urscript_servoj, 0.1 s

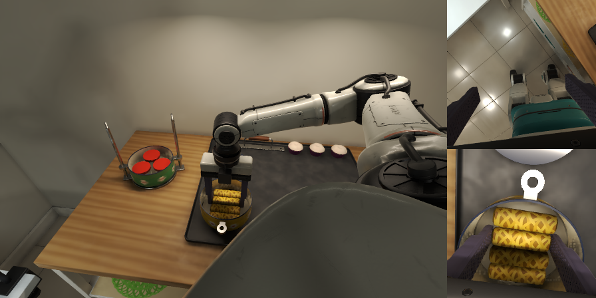R joints 61 80 -81 114 78 -75 95, 360 -393 27, 0 0 -100, -86 -50 0, 84. L joints 138 21 -89 88 -44 108 -105, 333 69 469, 0 0 -100, 0 -100 0, 128. Torso joints 396. Base. Head -53 39. Camera 122 -68 556, 47 -62 -63, -79 -61 0
servoj([1.0714, 1.4033, -1.4100, 1.9975, 1.3552, -1.3048, 1.6610]) # right
rq_move(87) # right
servoj([2.4142, 0.3751, -1.5498, 1.5391, -0.7658, 1.8851, -1.8340]) # left
rq_move(0) # left
set_torso([0.396])
set_base([0.000, 0.000, 0.0000])
set_head([-0.9177, 0.6843])

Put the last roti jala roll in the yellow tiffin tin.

servoj([1.0701, 1.4065, -1.4100, 1.9995, 1.3564, -1.3014, 1.6599]) # right
rq_move(69) # right
set_base([0.000, 0.000, -0.0002])
